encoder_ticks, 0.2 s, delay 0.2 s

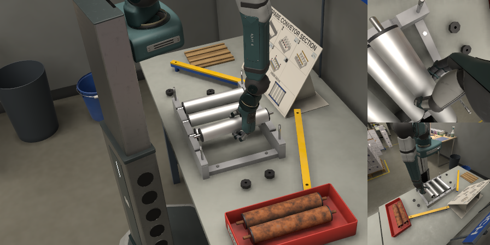R joints 54 70 111 19 31, 237 -193 131, -20 80 -57, -8 -59 -80, 43, tips 16 18 124, 25 76 126, 7 76 125. Torso joints 936. Base. Camera -418 -1425 1220, 28 75 -60, 89 -44 -12
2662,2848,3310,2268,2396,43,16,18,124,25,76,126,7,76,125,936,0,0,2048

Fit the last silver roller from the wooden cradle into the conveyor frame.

2674,2868,3285,2280,2402,29,18,50,115,23,58,122,5,60,120,936,0,0,2048
